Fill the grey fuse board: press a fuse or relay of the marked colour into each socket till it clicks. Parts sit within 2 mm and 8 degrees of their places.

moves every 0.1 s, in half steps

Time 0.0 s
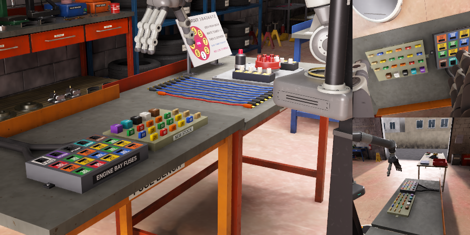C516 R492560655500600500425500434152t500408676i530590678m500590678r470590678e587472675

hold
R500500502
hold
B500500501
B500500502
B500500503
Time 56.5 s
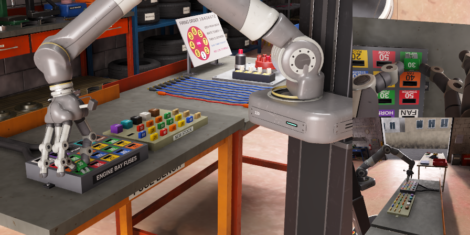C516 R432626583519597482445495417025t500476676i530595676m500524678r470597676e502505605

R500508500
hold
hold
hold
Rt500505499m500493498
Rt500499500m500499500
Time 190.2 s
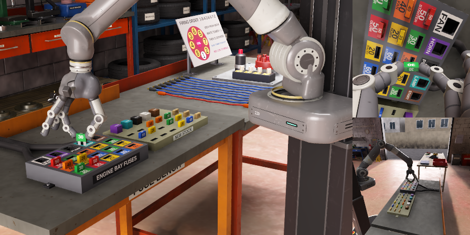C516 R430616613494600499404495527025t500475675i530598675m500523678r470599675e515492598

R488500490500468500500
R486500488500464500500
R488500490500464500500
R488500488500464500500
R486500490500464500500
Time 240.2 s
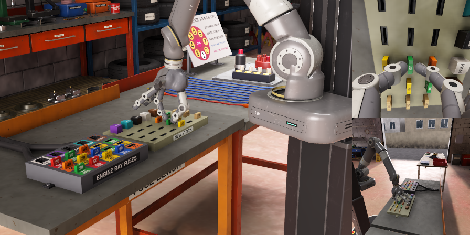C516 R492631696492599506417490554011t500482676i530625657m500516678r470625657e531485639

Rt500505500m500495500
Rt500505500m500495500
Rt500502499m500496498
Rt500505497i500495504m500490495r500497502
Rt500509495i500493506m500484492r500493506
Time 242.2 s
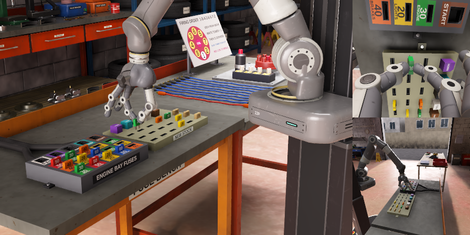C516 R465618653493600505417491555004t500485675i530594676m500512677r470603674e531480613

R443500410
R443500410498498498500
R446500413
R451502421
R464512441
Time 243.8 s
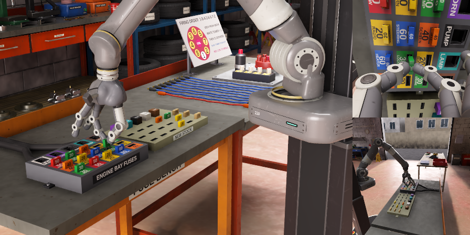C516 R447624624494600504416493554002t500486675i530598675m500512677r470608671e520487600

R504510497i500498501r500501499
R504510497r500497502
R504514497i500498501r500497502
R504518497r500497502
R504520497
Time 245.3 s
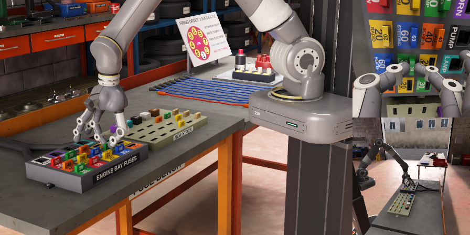C516 R448627623493600504416492554006t500485674i530595676m500515677r470606672e519488600

R500496502m500502499
R500486502
R503476504
R515470518
R532472537t500498501i500513493m500501501r500508494
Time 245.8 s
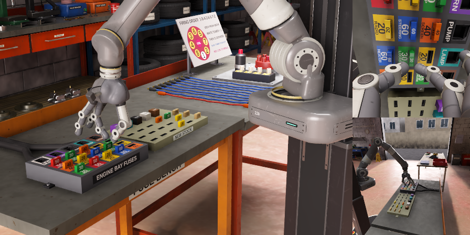C516 R450622626494600504416493554010t500483674i530595676m500516677r470606672e522486601

R548482561t500496501i500520489m500502501r500513490
R560492573i500518490r500515489
R563498579500502498500t500496501i500515490m500502501r500512490
R563500579i500512491r500508494
R565502577i500510492
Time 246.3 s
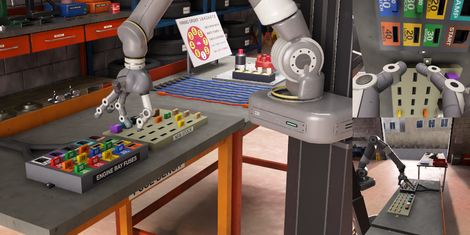C516 R467620647494600504417493555016t500479675i530620661m500519678r470620661e530480610

R565500579r500505496
R565500579
R563500579r500503497
R563500579i500501499
R563500579
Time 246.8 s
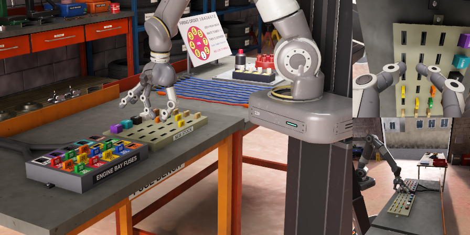C516 R485620669494600504417493555017t500479676i530624657m500519678r470624657e537478620

R565500579
R563502577
R558512572500500498500
R552524563
R533538541
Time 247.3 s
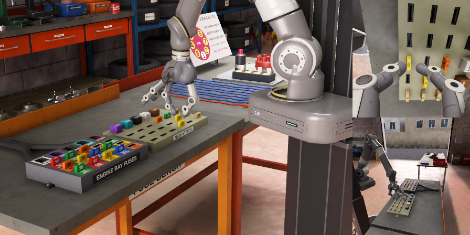C516 R501624689495600503417494555017t500479676i530625657m500519678r470625657e539479631

R515546518
R503534506
R500518500
R502508498
hold
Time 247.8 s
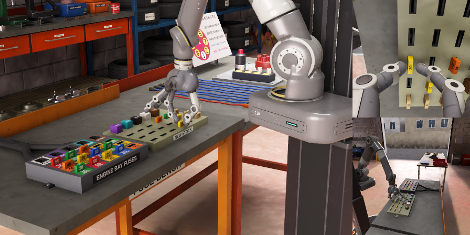C516 R502630690495600503417494555017t500479676i530625657m500519678r470625657e535482636

hold
hold
R500500502t500504500m500495500
R498502502
Rt500504500m500495500
Rt500504500m500495500
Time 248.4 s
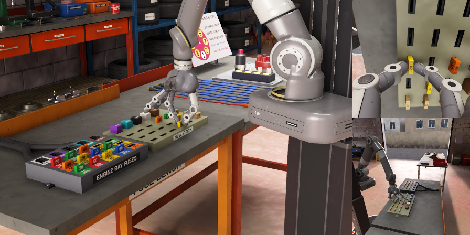C516 R501631690495600503416494555009t500482676i530625657m500514678r470625657e535482636

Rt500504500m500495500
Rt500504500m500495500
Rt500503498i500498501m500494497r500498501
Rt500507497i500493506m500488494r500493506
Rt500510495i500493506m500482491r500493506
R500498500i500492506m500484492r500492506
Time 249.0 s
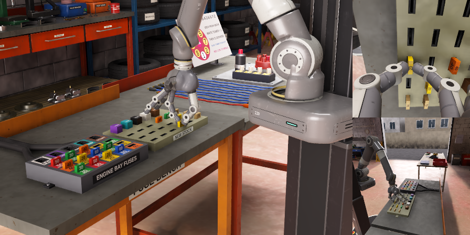C516 R501631690495600504416494555004t500484675i530620661m500511678r470620661e535482636

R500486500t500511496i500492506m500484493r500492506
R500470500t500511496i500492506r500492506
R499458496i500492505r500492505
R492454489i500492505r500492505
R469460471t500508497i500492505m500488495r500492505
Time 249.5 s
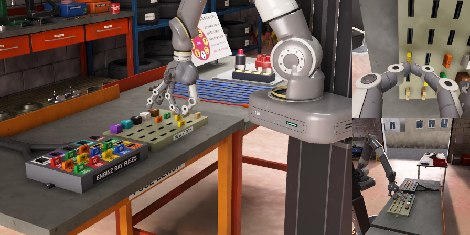C516 R501622689495600504417494555000t500488674i530608669m500506676r470608669e539479631

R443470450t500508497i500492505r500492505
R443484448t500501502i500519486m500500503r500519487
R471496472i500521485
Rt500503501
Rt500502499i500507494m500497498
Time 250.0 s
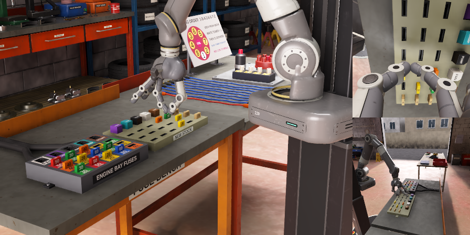C516 R491618680495600504417494555000t500487677i530623659m500508679r470622659e539478625

R500500500t500504498i500499501m500494497r500498502
Rt500504498i500496503r500494505
Ri500494505r500493506
Rt500502499i500496503m500497499r500496503
Rt500497500i500501499m500504500r500502498
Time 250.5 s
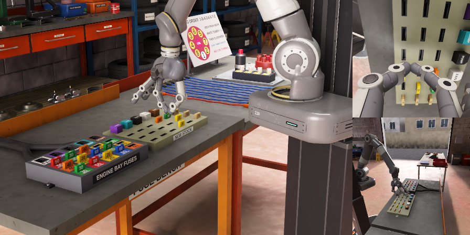C516 R491618680495600504417494555000t500488676i530619662m500507678r470618663e539478625

Rt500492500i500505496m500511500r500506495
Rt500491500i500506495m500512500r500507494
Rm500509500
hold
hold
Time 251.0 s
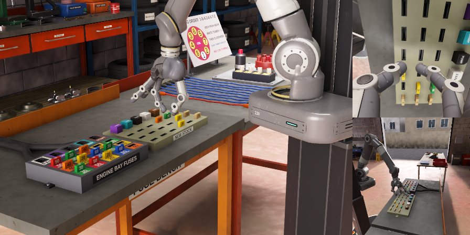C516 R491618680495600504416494555017t500479676i530623659m500519678r470625657e539478625

Ri500502498
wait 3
R500498500
R507502505
R516508514
R528520526
R538530536
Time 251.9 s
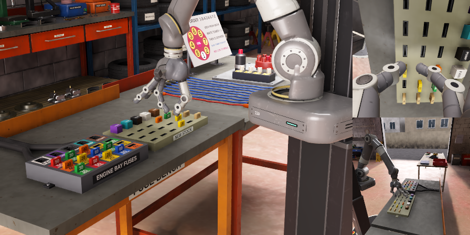C516 R495620683495600504416494555017t500478676i530623659m500519678r470625657e538478628

R538538534
R531544528
R519536515
R507522505
R502510500
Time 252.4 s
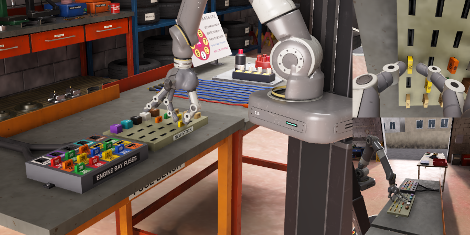C516 R501630689495600503416494555017t500478676i530623659m500519678r470625657e535482635

R502504500
hold
hold
R498500500t500502500i500502498m500498500
R498502500t500506500m500495500
hold
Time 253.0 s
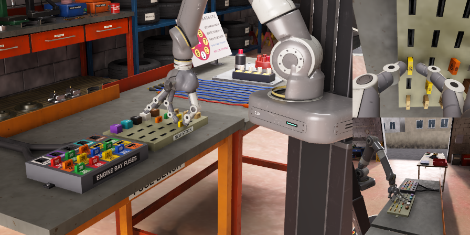C516 R501631689495600503416494555015t500480676i530622659m500518678r470625657e535482636

Rt500506500m500495500
Rt500506500m500495500
Rt500506500m500495500
Rt500504498i500502498m500494497r500498501
Rt500507496i500498501m500487494r500493506
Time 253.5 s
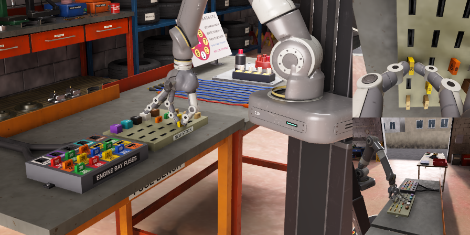C516 R501630689495600504417494555006t500485677i530622660m500514679r470624657e535482636

Rt500510494i500494505m500481491r500493506
R500498500t500511495i500492506m500483492r500492506
R500484500t500512495i500494505m500483492r500492506
R500470500i500495503m500483493r500492506
R498458498i500498501r500492505
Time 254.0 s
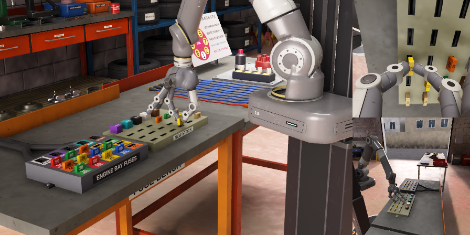C516 R501627690495600504416494555004t500486676i530610669m500513677r470613666e536481634

R491454491r500492505
R469460471i500494503r500492505
R445470448i500493504r500492505
R429484432i500493504r500492505
R422494427i500494503r500492504
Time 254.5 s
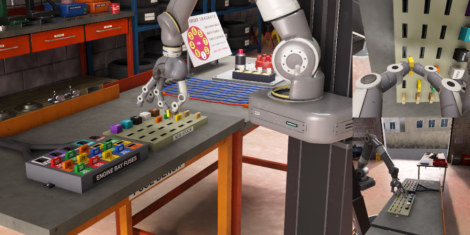C516 R490618679495600504417494555004t500486675i530603673m500513678r470601673e539477625

R421500425
R421502423
R419500424i500496502r500497501
R421500423
R421500423
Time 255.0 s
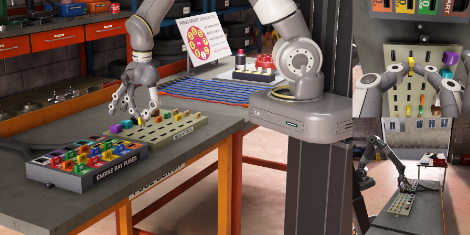C516 R468618658495600504417494555004t500486675i530597676m500513678r470595676e530481615

R421500425
R421500425
R421500425
R424500429
R431502434
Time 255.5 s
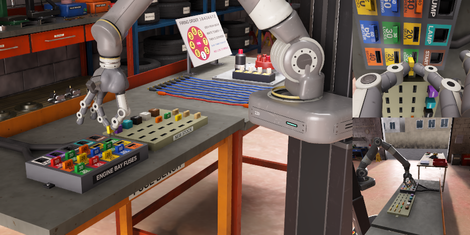C516 R446618637496600504417494555004t500486675i530596676m500513678r470594676e520487606

R447512450
R466522467
R484522486
R495516497
hold
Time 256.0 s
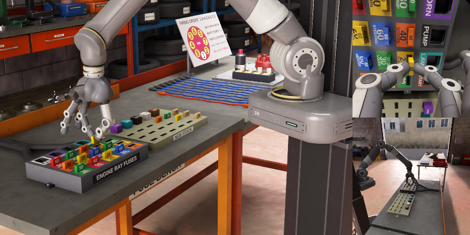C516 R437622629495600504417494555004t500486675i530596676m500513678r470594676e514492602

hold
hold
R502504502t500520491i500503498m500470484r500504498
R502508500t500531483m500455470r500505498
R502508498t500535479i500501499m500450463r500503499
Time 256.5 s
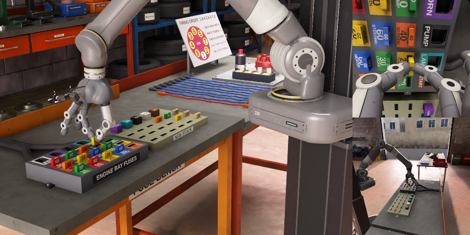C516 R438624629495600504417494555002t500487675i530598675m500512677r470598675e514492602

R504508497i500499500r500499500
R504510497i500498501m500450463r500497501
R504512497i500498501
R504514497i500498501r500499501
R504516497
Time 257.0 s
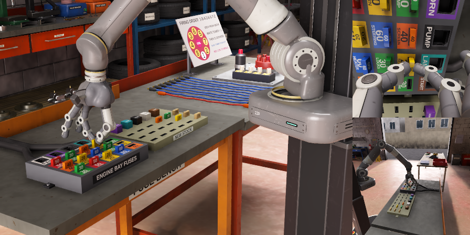C516 R438625629494600504417493555001t500488675i530596676m500512677r470596676e513493602

R504518497
R504522497
R504522497
R506522497
hold
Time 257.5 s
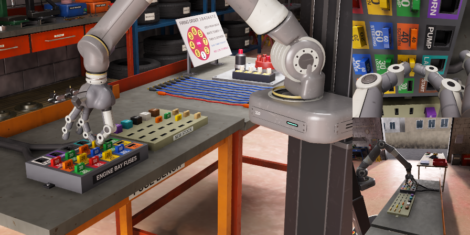C516 R438627629494600504417493555001t500488674i530595676m500513676r470595676e513493602

R504522497
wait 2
R502516500t500518491m500471486
R502512500t500500501m500499500
R500508500t500499500m500501500
R500506500t500497500m500502500
R498502500t500496500m500501500
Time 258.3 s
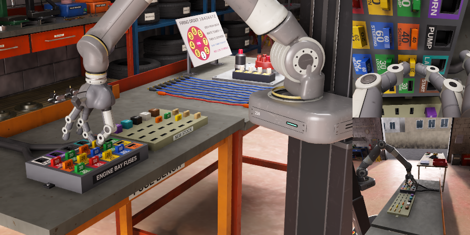C516 R438627629495600504417494555006t500487674i530595676m500516677r470595676e513494602

R498496500
R500486500
R503474504t500499500
R514470522t500499500i500502499r500502499
R525472543t500498500i500515492m500501500r500515492
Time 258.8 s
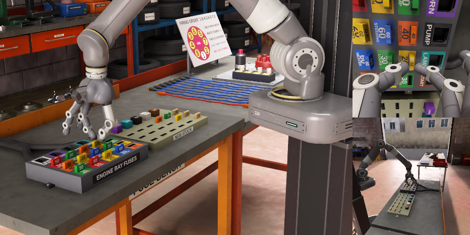C516 R440622631495600504416494555010t500483675i530595676m500516677r470595676e516491603

R537482567t500497501i500517491r500519489
R548494584t500497501i500517490m500502501r500523485
R553498589t500497501i500515489r500516489
R552500587i500513490r500511491
R552500587500500500500i500510492r500506495
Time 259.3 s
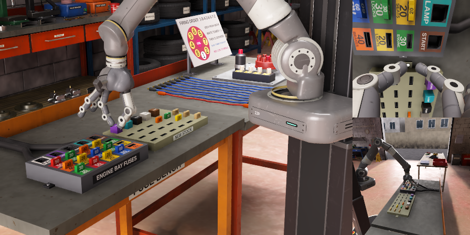C516 R452620652495600503416494555015t500480676i530619662m500518678r470621660e521486613

R552500587
R552500587r500502498
R550500587
R553500589i500501499
R553500589
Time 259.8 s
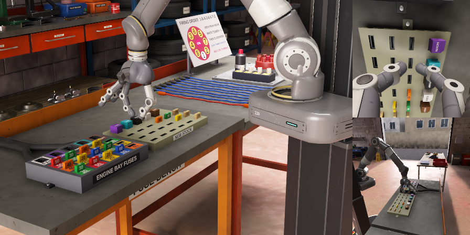C516 R467620677495600503416494554015t500480676i530624658m500518678r470624657e525485625

R552500587500500500500
R550502585
R547512582
R542524572
R527538544
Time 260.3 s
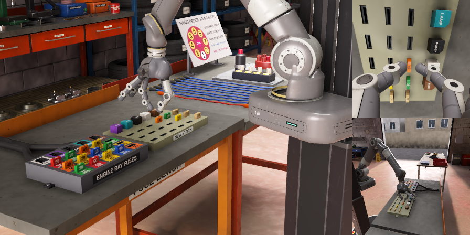C516 R480622700495600503416494554015t500480676i530624657m500518678r470624657e527488638

R511546518
R503534504
R500518500
R500508500
hold
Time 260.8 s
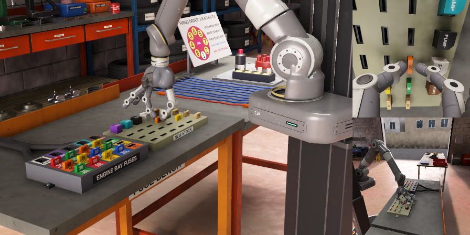C516 R482630703495600503416494554015t500480676i530624657m500518678r470624657e524491642

hold
hold
R502500498t500504500m500496500
R502502498m500495500
Rt500505500m500495500
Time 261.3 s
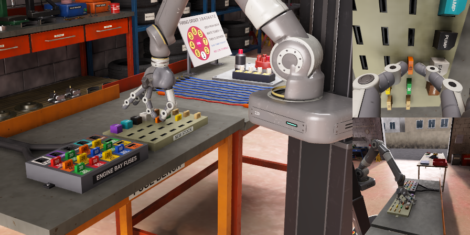C516 R482631702495600503416494554009t500482676i530624657m500515678r470624657e524491642

Rt500505500m500494500
Rt500505500m500494500
Rt500502499i500499501m500495498r500500501
Rt500506497i500495504m500489494r500496504
Rt500510495i500493506m500483491r500493506
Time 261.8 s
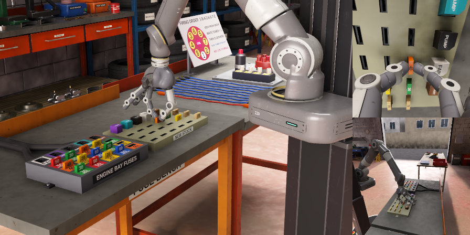C516 R482631702495600503416494554005t500484676i530622659m500512678r470623658e524491642

Ri500492506m500483492r500493506
R500498500t500511496i500492506r500492506
R500484500i500492506m500483493r500492506
R500470500i500492505r500492506
R499458496i500492505r500492505
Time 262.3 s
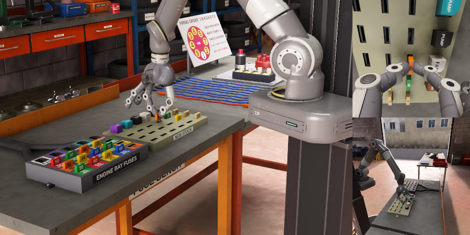C516 R482626702495600503416494554004t500485676i530610668m500512678r470611668e526490641

R498454488i500492505r500492505
R489460459t500511495i500492505r500492505
R482470426i500492504r500492505
R477484404i500491504r500493504
R473496397i500492504r500496502
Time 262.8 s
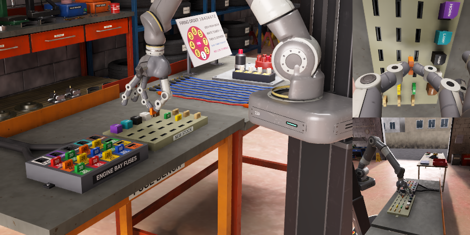C516 R478618685494600504416493554004t500485675i530598674m500512678r470600674e531483630

R473500395
R473500393r500498501
R473500395
R473500395
R473500395
